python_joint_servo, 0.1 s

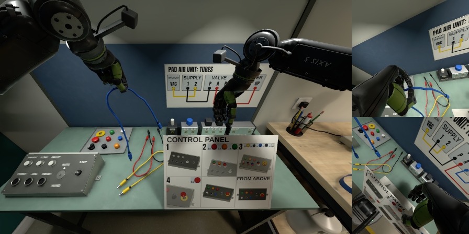R joints 124 42 -102 95 -64 89 -140, 429 -164 325, -50 0 -86, 84 24 -49, 45, tips 15 17 124, 21 77 125, 4 77 125, -13 77 122, -27 80 109. L joints 114 43 -71 105 81 -104 83, 473 169 410, 6 -19 -98, -94 -35 1, 0, tips 18 -35 106, 20 -50 108, 6 -45 63, -10 -43 56, -22 -42 51. Torso joints 444. Base. Head 0 37. Camera 110 1 577, 80 0 -60, 1 -100 0
right.servo_j([2.164, 0.740, -1.775, 1.650, -1.114, 1.557, -2.444])
right.gripper.move(0.045)
right.move_thumb(0.015, 0.017, 0.124)
right.move_index(0.021, 0.077, 0.125)
right.move_middle(0.004, 0.077, 0.125)
right.move_ring(-0.013, 0.077, 0.122)
right.move_little(-0.027, 0.080, 0.109)
left.servo_j([1.993, 0.752, -1.248, 1.839, 1.406, -1.818, 1.441])
left.gripper.move(0.000)
left.move_thumb(0.018, -0.035, 0.106)
left.move_index(0.020, -0.050, 0.108)
left.move_middle(0.006, -0.045, 0.063)
left.move_ring(-0.010, -0.043, 0.056)
left.move_little(-0.022, -0.042, 0.051)
torso.move(0.444)
base.move(0.000, 0.000, 0.000)
head.move(0.006, 0.645)

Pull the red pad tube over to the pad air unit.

right.move_middle(0.005, 0.077, 0.125)
right.move_little(-0.027, 0.079, 0.109)
left.move_thumb(0.018, -0.042, 0.102)
left.move_index(0.021, -0.042, 0.102)
left.move_little(-0.021, -0.042, 0.051)
